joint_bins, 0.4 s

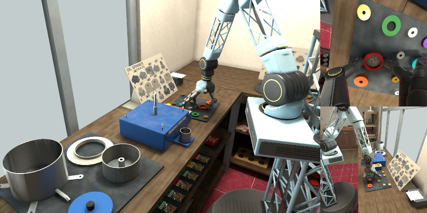R joints 54 36 2 126 0 17 -50, 378 -407 33, 2 0 -100, 100 -3 2, 52, tips 0 -39 176, 30 122 160, 0 36 178, -30 120 161. Torso joints 476. Base. Camera 376 1023 755, 17 -87 -46, -98 -20 1

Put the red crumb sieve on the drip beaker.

129 122 129 129 126 133 125 61 128 133 127 128 118 136 128 122 126 128 118 136 128 128 128 128
